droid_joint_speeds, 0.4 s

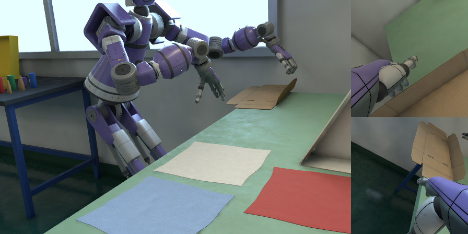R joints 74 40 -48 110 72 -88 -24, 444 -112 877, -6 -23 -97, 18 95 -24, 96, tips 15 -6 124, 25 140 101, 4 151 104, -12 129 110. L joints 74 44 -24 78 46 -83 11, 607 368 902, -15 -1 -99, -99 -5 15, 0, tips 65 -96 80, 23 -80 105, 5 -84 111, -13 -78 106. Torso joints 409. Base. Camera 1123 -1445 1228, -51 82 -27, 86 51 -8

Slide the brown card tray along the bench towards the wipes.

[0.00, 0.00, 0.00, 0.00, 0.00, 0.00, 0.00, 0.00, 0.000, 0.000, 0.000, 0.000, 0.000, 0.000, 0.000, 0.000, 0.000, 0.000, 0.000, 0.000, 0.42, -0.34, -0.17, -0.63, -0.13, -0.01, -0.15, 1.00, 0.000, 0.000, 0.000, 0.000, 0.000, 0.000, 0.000, 0.000, 0.000, 0.000, 0.000, 0.000, 0.000, 0.000, 0.000, 0.000]
